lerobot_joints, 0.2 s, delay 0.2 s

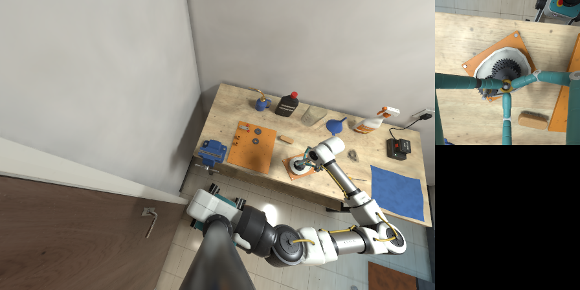R joints 69 64 -82 116 77 -85 -22, 503 -317 89, 0 0 -100, 26 97 0, 17, tips 0 -15 166, 13 7 167, -14 7 167. Torso joints 497. Base. Camera 26 15 1097, 32 17 -93, 46 -89 -1
{"j1.pos": 69.3, "j2.pos": 63.6, "j3.pos": -81.6, "j4.pos": 116.5, "j5.pos": 76.9, "j6.pos": -85.3, "j7.pos": -22.4, "grip.pos": 10, "thumb_x.pos": 0.0, "thumb_y.pos": -15.2, "thumb_z.pos": 165.9, "index_x.pos": 12.6, "index_y.pos": 6.9, "index_z.pos": 167.1, "middle_x.pos": -13.7, "middle_y.pos": 6.9, "middle_z.pos": 166.6, "t1.pos": 497.4, "forward.pos": 0.0, "left.pos": 0.0, "turn_left.pos": 0.0}

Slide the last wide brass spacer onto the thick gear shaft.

{"j1.pos": 66.9, "j2.pos": 63.0, "j3.pos": -82.6, "j4.pos": 115.1, "j5.pos": 74.4, "j6.pos": -82.8, "j7.pos": -22.6, "grip.pos": 1, "thumb_x.pos": 0.0, "thumb_y.pos": -13.0, "thumb_z.pos": 164.7, "index_x.pos": 10.2, "index_y.pos": 5.3, "index_z.pos": 165.8, "middle_x.pos": -11.0, "middle_y.pos": 4.9, "middle_z.pos": 164.8, "t1.pos": 497.4, "forward.pos": 0.1, "left.pos": -0.1, "turn_left.pos": 0.0}
